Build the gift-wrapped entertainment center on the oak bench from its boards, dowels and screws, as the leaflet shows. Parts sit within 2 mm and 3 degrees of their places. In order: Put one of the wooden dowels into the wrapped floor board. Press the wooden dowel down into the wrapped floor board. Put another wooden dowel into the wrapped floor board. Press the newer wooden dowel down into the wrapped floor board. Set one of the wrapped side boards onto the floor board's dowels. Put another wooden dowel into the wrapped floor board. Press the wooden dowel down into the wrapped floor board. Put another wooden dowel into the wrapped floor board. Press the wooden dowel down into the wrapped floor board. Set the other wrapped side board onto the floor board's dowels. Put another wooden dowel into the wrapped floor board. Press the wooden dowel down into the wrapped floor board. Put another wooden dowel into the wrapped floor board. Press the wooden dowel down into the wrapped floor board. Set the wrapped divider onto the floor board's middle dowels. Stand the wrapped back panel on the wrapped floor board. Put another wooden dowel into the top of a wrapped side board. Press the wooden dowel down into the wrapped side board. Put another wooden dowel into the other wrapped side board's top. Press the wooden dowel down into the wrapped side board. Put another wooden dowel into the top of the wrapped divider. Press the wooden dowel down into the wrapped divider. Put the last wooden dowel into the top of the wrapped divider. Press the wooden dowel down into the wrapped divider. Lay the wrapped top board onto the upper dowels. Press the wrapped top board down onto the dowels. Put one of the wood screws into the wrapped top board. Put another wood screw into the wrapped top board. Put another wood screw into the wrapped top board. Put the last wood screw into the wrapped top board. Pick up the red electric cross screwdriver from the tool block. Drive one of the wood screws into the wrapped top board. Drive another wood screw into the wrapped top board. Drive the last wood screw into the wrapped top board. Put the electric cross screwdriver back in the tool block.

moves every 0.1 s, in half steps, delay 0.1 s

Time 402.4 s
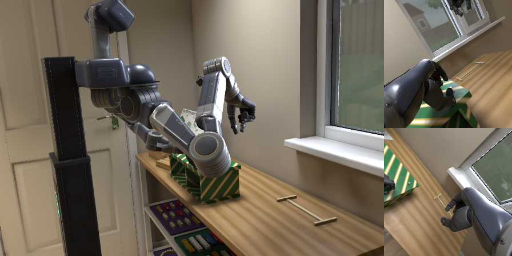C511 R537554536500600500573500568007t515531625i515562625m506544574r490540566l479539560e508553459 L509596576559578478421561504011t517473608i518436608m506457574r490460566l478461559e429566662

L498468499t500497499
Lt501496499
hold
hold
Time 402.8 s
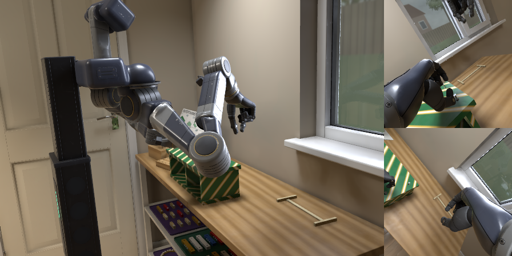C511 R537554536500600500573500568007t515531625i515562625m506544574r490540566l479539560e508553459 L509590576559578478421561504010t517471607i518436608m506457574r490460566l478461559e431564663

Rt500499500i500502501m500500501
Rt500490502i500513503m499501510r500500504l500500501
Rt500475502i502528502m498514535r500500523l501497513
Rt500464499i502535498m497537546r498523549l499509538
Rt500467497i505529496m499557537r497558549l494541546
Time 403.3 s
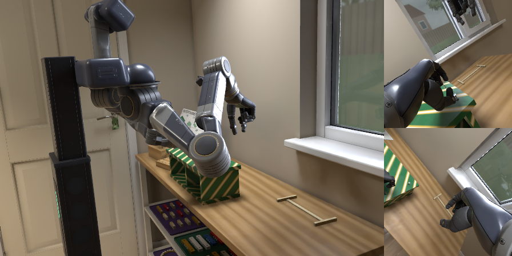C511 R536554536500600500573500568025t515521626i516577628m505545589r490538574l479538563e508553459 L509590576559578478421561504008t518470607i518436608m506457574r490460566l478461559e431564663

Rm500543516r498559529l491562528
Rm501525502r500543505l495551506
Rm500511499r500519498l499525495
Rl501509496
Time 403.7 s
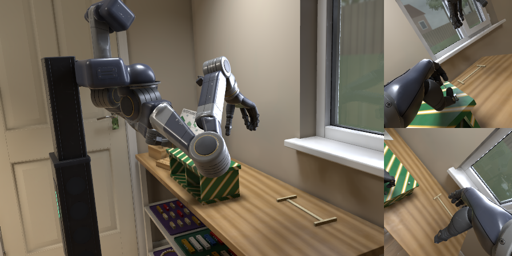C511 R536554536500600500573500568096t515489623i520605624m504599626r487598623l472593607e508553459 L510590576559578478421561504008t518470607i518436608m506457574r490460566l478461559e431564663

Rl500506497
Rr500501500
Rm500501500
hold
hold
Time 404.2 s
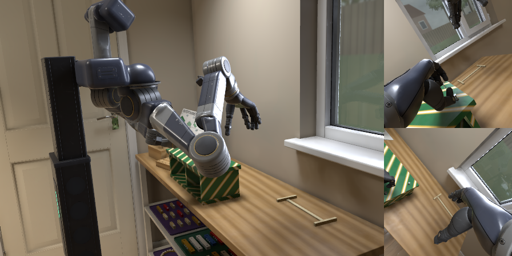C511 R536554536500600500573500568096t515488623i520605624m504606625r487607622l472605602e508553459 L510590576559578478421561504008t518470607i518436608m506457574r490460566l478461559e431564663

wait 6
Le473526490
Le447552478
Le439560469
Le442556464
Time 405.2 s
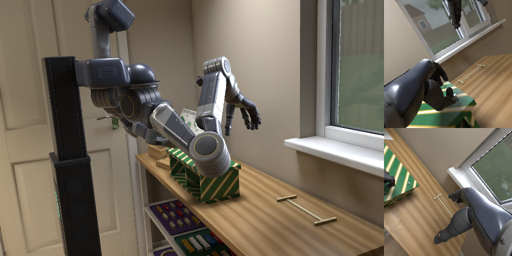C511 R537554536500600500573500568096t515488623i521605624m504606625r487607622l472605602e507553459 L510590576559578478421561504008t518470607i518436608m506457574r490460566l478461559e425569660

Le443550460
L498498500e447546457
Le450542454
Le455540451
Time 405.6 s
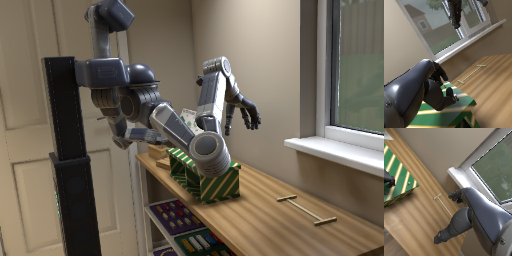C511 R536554536500600500573500568096t515488623i521605624m504606625r487607622l472605602e508553459 L509590577559578478421561504008t518470607i518436608m506457574r490460566l478461559e413581652

R494500518t500512501i500489501m500492500r500492500l500495503 L495498514499498502500e464522470
R483504558502500500500t500516501i500485501m500487500r500488500l500491505 L485498543498494511500e474488512
R474506588504500499500t500514500i501487500m500487500r500488500l500491504 L476502565500490518500
R470506598t500506500i501490500m500488500r500488500l501490504 L470504573501488520500
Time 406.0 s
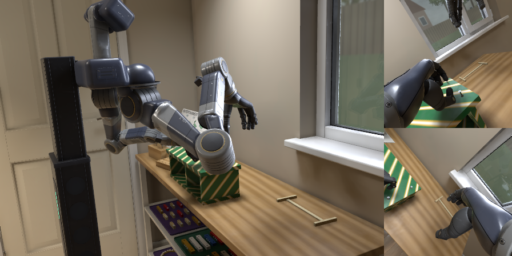C511 R534555544500600501573499568078t515501624i520592625m504596625r487597622l472598606e511552463 L507590582555581480418557501008t518470607i518436608m506457574r490460566l478461559e405585647

R465508595504502499500t500506500i500495500m500495500r500490500l501492503 L463502570500488518500
R462508591i500497500m500495500r500495500e551476574 L458500567500490518500
R461508587503502497500t500506500i500498500m500499500r500497500e546474582 L454502566502490518500
R461508587t501513500i500493500m500497500l500499500e542478589 L452502567502488518500
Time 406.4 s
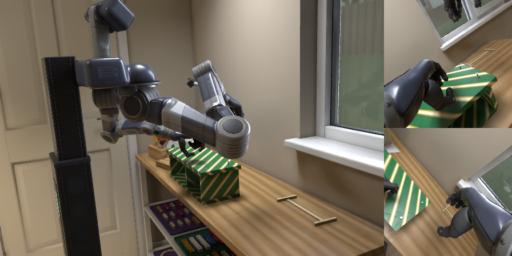C511 R528557565500600503574498567064t515508624i521586625m504588625r487587622l473589609e524547478 L499591598545588484411544494008t518470607i518436608m506457574r490460566l478461559e398574657

R460510590504502499500t500499500i500499500e533480597 L450504567502488516500
R460510590t500496500i500502500e526480599 L448504568502488516500
R457510588501502498500 L446504566502488516500
R457508586501504498500 L443502565502488516500
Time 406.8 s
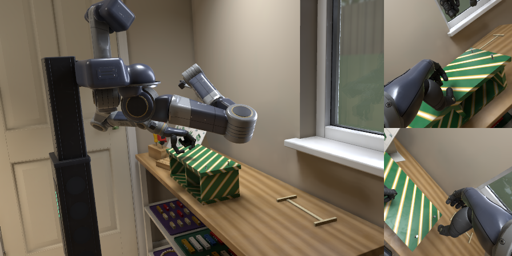C511 R519559585501600505575496566061t515509624i521585625m504586625r487586622l473588609e532542499 L488592614534593489407533486008t518470607i518436608m506457574r490460566l478461559e385560664

R457508586 L442502565502486516500
R457510586502502500500e492486596 L443500565502486516500
R459510586503504497500e484482596 L443502565502486516500
R459508588e477486594 L443504565504486516500
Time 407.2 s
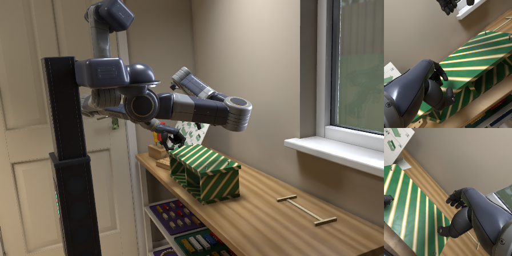C511 R510561605502600505577495564062t515508624i521585625m504586625r487586622l473588609e532539522 L475593629524597493405522476008t518470607i518436608m506457574r490460566l478461559e370542664

R459508586501504498500e470488591 L445502564504486516500
R459508586e464488589 L445500564502486516500
R461508587501504498500e458488584 L446500566502484516500
R461508587501504498500e452488581 L448500566504484516500
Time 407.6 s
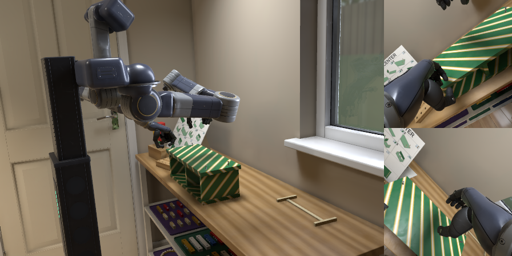C511 R501564625504600505578494562062t515508624i521585625m504586625r487586622l473588609e525535543 L462594644513599497407511466008t518470607i518436608m506457574r490460566l478461559e361521659

R461506587501504498500e445488579 L450500565504484516500e493430477
R463506587500504498500e438488574 L452500565502482516500e488458476
R472504570500504498500e446488558 L461498552503486512500e485484479
R486502534 L481498525501494506500
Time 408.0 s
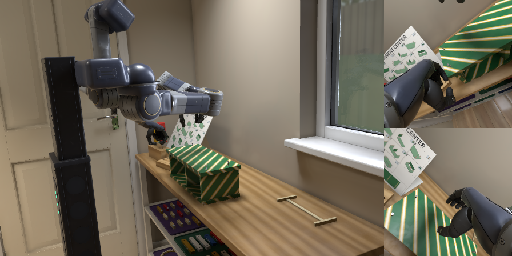C511 R493565645506600504580493559062t515508624i521585625m504586625r487586622l473588609e513532561 L451594659501600500411501454008t518470607i518436608m506457574r490460566l478461559e358506654

hold
hold
R503498493502500500500
hold
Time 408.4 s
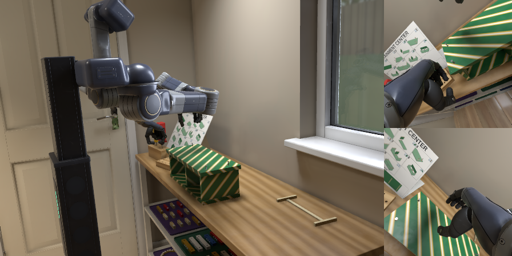C511 R492566648506600504581492559062t515508624i521585625m504586625r487586622l473588609e510532564 L450594661500600500412500453008t518470607i518436608m506457574r490460566l478461559e358505653

hold
hold
hold
L499500494
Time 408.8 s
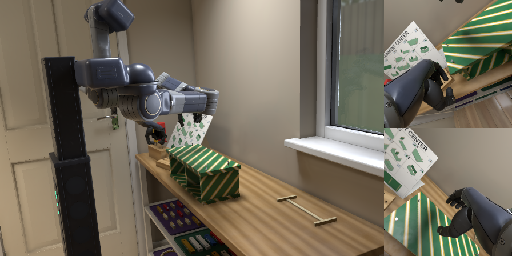C511 R492566648507600505581492559062t515508624i521585625m504586625r487586622l473588609e510532564 L450594661500600500412500453008t518470607i518436608m506457574r490460566l478461559e358505653

hold
hold
R500496498
hold
hold
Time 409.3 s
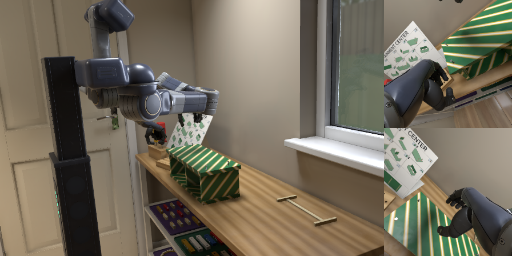C511 R492565648507600505581492559062t515508624i521585625m504586625r487586622l473588609e510532564 L450594661500600500412500453008t518470607i518436608m506457574r490460566l478461559e357506652

R499500496 B499503499
B498510499
B497518498
B496526497
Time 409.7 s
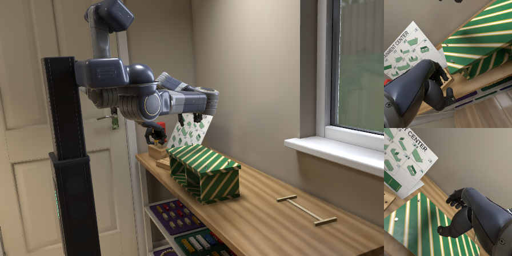C511 R492565648506600505581492558062t515508624i521585625m504586625r487586622l473588609e509532566 L450594661500600500412500453008t518470607i518436608m506457574r490460566l478461559e356506654

B494534496
B493540495
B493545494
L500498498 B492550494
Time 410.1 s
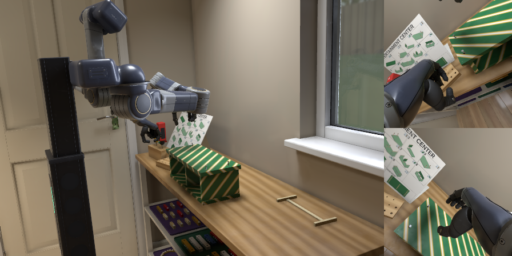C511 R484566659506600505581492558062t515508624i521585625m504586625r487586622l473588609e500532576 L442594673500600500411500454008t518470607i518436608m506457574r490460566l478461559e349505666

B491554494
B490556493
B490558493
B490559493
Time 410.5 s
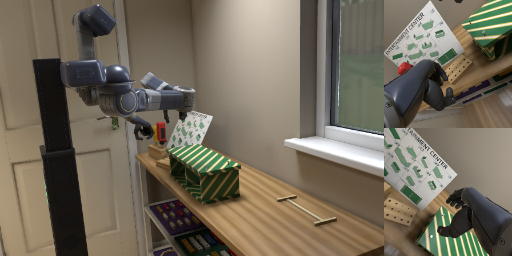C511 R472566677507600504583492556062t515508624i521585625m504586625r487586622l473588609e486532593 L430594691500600500410500456008t518470607i518436608m506457574r490460566l478461559e337505686

B490558493
B491557493
B491555493
B492551494
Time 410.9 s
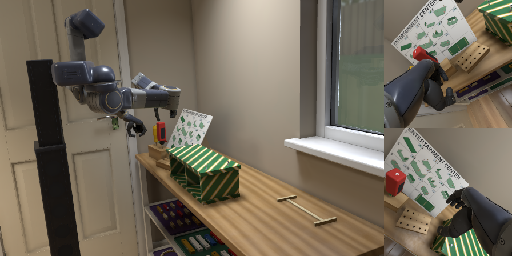C511 R459565697507600504584492554062t515508624i521585625m504586625r487586622l473588609e472532612 L417594712500600500409500458008t518470607i518436608m506457574r490460566l478461559e324506709

R499498496 B492546494
B493541495
B494535496
B495527497
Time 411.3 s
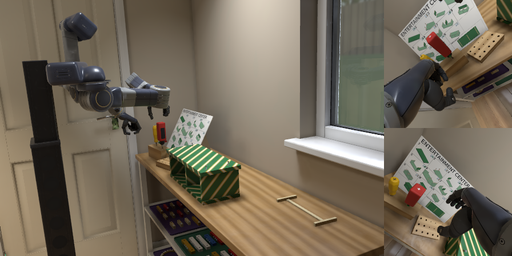C511 R449566713507600504585492553062t515508624i521585625m504586625r487586622l473588609e460532628 L407594729500600500408500460008t518470607i518436608m506457574r490460566l478461559e315506727

B496520497
B498513498
hold
hold
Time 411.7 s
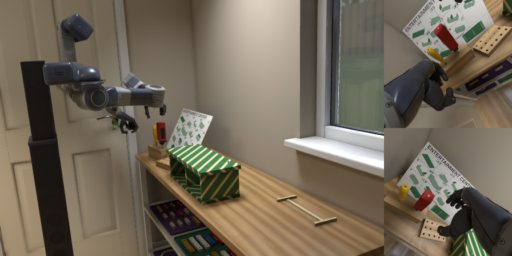C511 R444565720507600504585492552062t515508624i521585625m504586625r487586622l473588609e455532635 L403594736500600500408500460008t518470607i518436608m506457574r490460566l478461559e310506736

hold
hold
hold
hold
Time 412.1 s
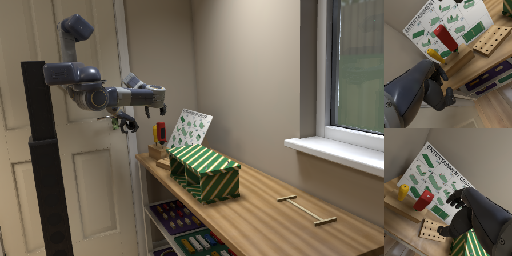C511 R445565719507600504585492552062t515508624i521585625m504586625r487586622l473588609e455532635 L404594736500600500408500461008t518470607i518436608m506457574r490460566l478461559e310506736

hold
hold
hold
hold
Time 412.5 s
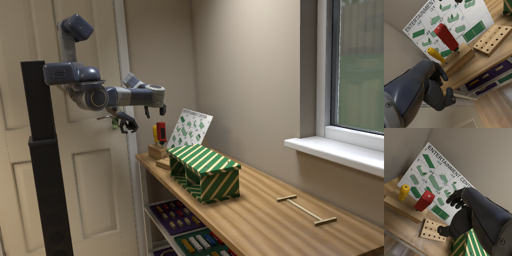C511 R444565720507600504585492552062t515508624i521585625m504586625r487586622l473588609e455532636 L403594736500600500408500460008t518470607i518436608m506457574r490460566l478461559e310506736

hold
Le491518498
Le485532495
Le485530495
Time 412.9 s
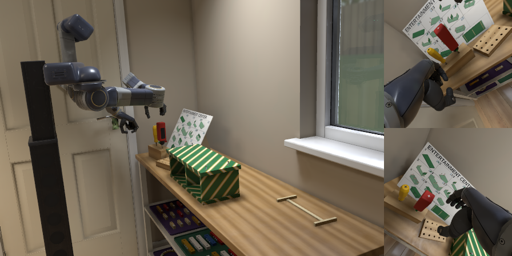C511 R444565720507600504585492552062t515508624i521585625m504586625r487586622l473588609e455532636 L403594736500600500408500460008t518470607i518436608m506457574r490460566l478461559e309507736

hold
hold
hold
R506506542
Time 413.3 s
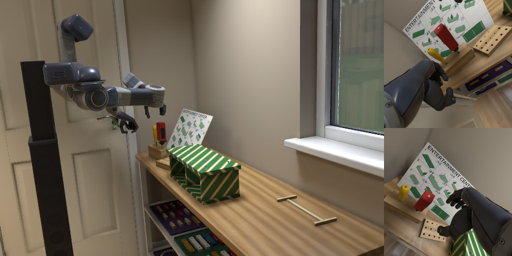C511 R444565720507600504585492552062t515508624i521585625m504586625r487586622l473588609e455532635 L403594736500600500408500460008t518470607i518436608m506457574r490460566l478461559e307511735

R514514585502500500500
R515524597
R513532587
R508526552500500500500
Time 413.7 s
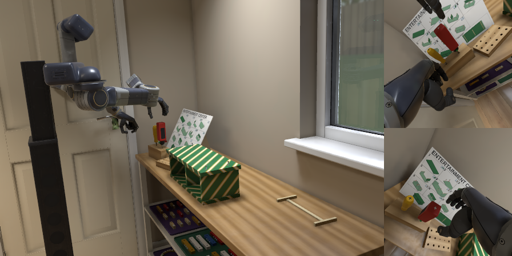C511 R447569735507600504585492552062t515508624i521585625m504586625r487586622l473588609e446531644 L403594736500600500408500460008t518470607i518436608m506457574r490460566l478461559e307511735

R503514514
hold
R501502494
hold
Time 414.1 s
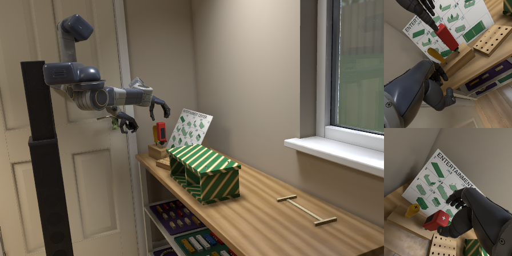C511 R448573742506600503585493552062t515508624i521585625m504586625r487586622l473588609e439532648 L403594736500600500408500460008t518470607i518436608m506457574r490460566l478461559e307511735

hold
R498498499
hold
R499502496
